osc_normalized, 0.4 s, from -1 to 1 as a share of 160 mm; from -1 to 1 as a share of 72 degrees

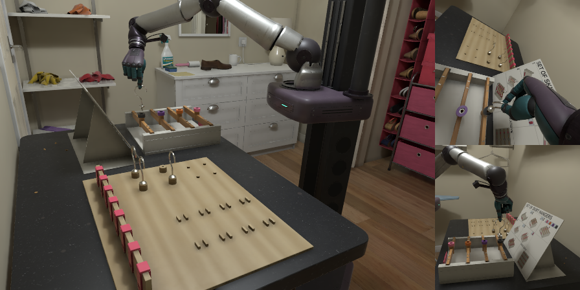R 591 -269 967, 0 1 -100, 26 97 1, 0, tips 15 40 124, 17 52 125, 6 44 69, -9 37 63, -20 39 55. Base. Camera 649 987 1223, -27 -89 -37, -96 28 3

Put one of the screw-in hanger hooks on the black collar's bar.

[0.008, -0.008, -0.071, 0.000, 0.000, -0.010, 0.99, 0.000, 0.000, 0.000, 0.000, 0.000, 0.000, 0.000, 0.000, 0.000, 0.000, 0.000, 0.000, 0.000, 0.000, 0.000, 0.000, 0.000, 0.000]
